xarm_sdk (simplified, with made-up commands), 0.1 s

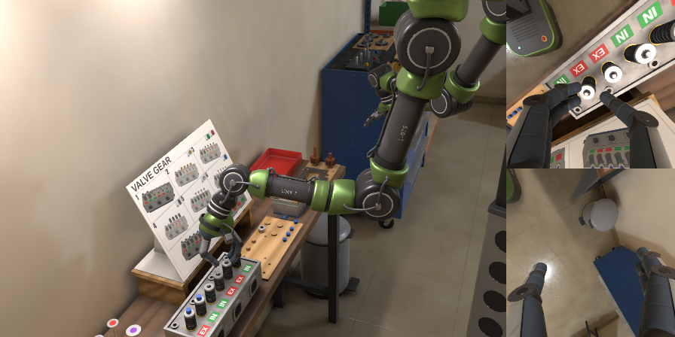R 559 -414 959, 27 -10 -96, 96 -1 27, 126, tips 0 -75 146, 12 74 147, -12 74 147. L 444 522 990, -4 -4 -100, 37 93 -5, 26, tips 0 22 146, 12 -21 146, -12 -21 147. Base. Camera -413 1164 1867, 64 -58 -50, -70 -71 -8
right.set_servo_cartesian([559.4, -413.6, 959.4, 164.3, 5.2, 88.1])
right.set_gripper_position(850)
right.move_thumb(0.0, -74.8, 145.6)
right.move_index(11.5, 73.6, 146.7)
right.move_middle(-11.5, 73.6, 146.7)
left.set_servo_cartesian([443.9, 522.2, 989.8, -177.0, -1.2, 158.0])
left.set_gripper_position(177)
left.move_thumb(0.0, 22.1, 145.6)
left.move_index(11.5, -21.3, 146.4)
left.move_middle(-11.5, -21.0, 146.9)
base.move(0.0, 0.0, 0.0)

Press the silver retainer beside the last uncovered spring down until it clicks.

right.set_servo_cartesian([559.3, -413.6, 959.4, 164.3, 5.2, 88.1])
left.set_servo_cartesian([448.7, 533.6, 986.1, -180.0, -0.2, 158.1])
left.set_gripper_position(179)
left.move_thumb(0.0, 22.5, 145.6)
left.move_index(11.5, -20.9, 146.4)
left.move_middle(-11.5, -21.2, 146.9)
base.move(0.0, -0.1, 0.0)
